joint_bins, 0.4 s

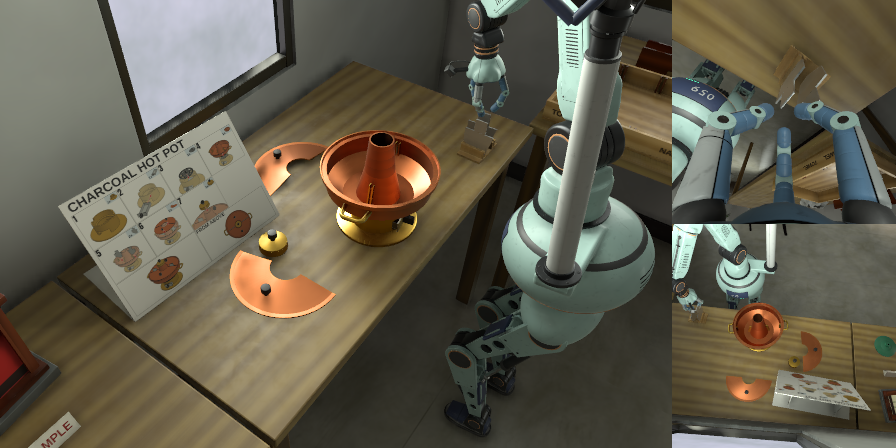R joints 30 7 125 -2 49 59, 268 -186 1000, -17 -1 -99, 4 -100 1, 28, tips 0 -22 147, 19 11 146, -19 11 147. Torso joints 282. Base. Camera -180 1103 1888, 41 -57 -71, -81 -59 0

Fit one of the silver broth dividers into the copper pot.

129 144 132 129 109 136 51 128 128 128 128 128 128 128 128 128 128 128 128 128
